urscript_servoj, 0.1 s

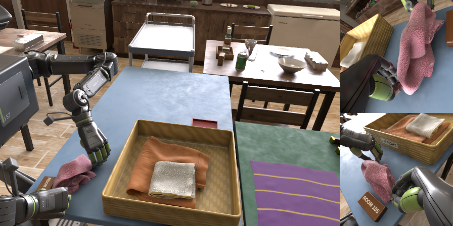R joints 89 86 -97 109 135 -56 -3, 363 -267 40, -42 61 -68, 88 45 -13, 0, tips 15 44 121, 21 59 125, 4 55 123, -12 54 122, -28 56 109. L joints 92 15 -94 112 57 -67 56, 413 -86 15, 7 6 -100, -68 73 -1, 1, tips 16 -42 122, 21 -59 125, 4 -57 124, -12 -54 122, -28 -56 109. Torso joints 241. Base. Camera 738 -767 667, -9 85 -52, 99 13 5
servoj([1.5592, 1.5070, -1.6997, 1.9034, 2.3640, -0.9829, -0.0610]) # right
rq_move(255) # right
set_thumb([0.015, 0.044, 0.121]) # right
set_index([0.021, 0.059, 0.125]) # right
set_middle([0.004, 0.055, 0.123]) # right
set_ring([-0.012, 0.054, 0.122]) # right
set_little([-0.028, 0.056, 0.109]) # right
servoj([1.6106, 0.2683, -1.6413, 1.9510, 0.9980, -1.1644, 0.9747]) # left
rq_move(253) # left
set_thumb([0.016, -0.042, 0.122]) # left
set_index([0.021, -0.059, 0.125]) # left
set_middle([0.004, -0.057, 0.124]) # left
set_ring([-0.012, -0.054, 0.122]) # left
set_little([-0.028, -0.056, 0.109]) # left
set_torso([0.241])
set_base([0.000, 0.000, 0.0000])

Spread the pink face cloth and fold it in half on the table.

servoj([1.5614, 1.5095, -1.6978, 1.9082, 2.3587, -0.9791, -0.0538]) # right
set_thumb([0.017, 0.052, 0.119]) # right
set_index([0.021, 0.051, 0.122]) # right
servoj([1.6105, 0.2678, -1.6438, 1.9501, 1.0021, -1.1664, 0.9711]) # left
rq_move(255) # left
set_thumb([0.017, -0.051, 0.118]) # left
set_index([0.020, -0.051, 0.122]) # left
set_middle([0.004, -0.055, 0.123]) # left
set_little([-0.028, -0.055, 0.109]) # left
